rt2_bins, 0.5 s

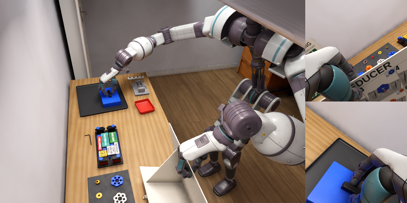R 732 -467 59, -1 0 -100, 98 -19 -1, 19, tips 22 37 153, 34 76 155, 9 77 154. L 754 403 296, 1 1 -100, -96 28 -1, 0, tips 22 -47 152, 30 -66 155, 6 -66 154. Base. Camera 1109 751 943, -40 -69 -61, -87 49 3

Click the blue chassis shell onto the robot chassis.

0 128 128 128 128 128 128 255 128 137 126 127 124 127 127 123 127 128 128 128 128 128 128 255 128 128 128 128 128 128 128 128 128 128 128 128
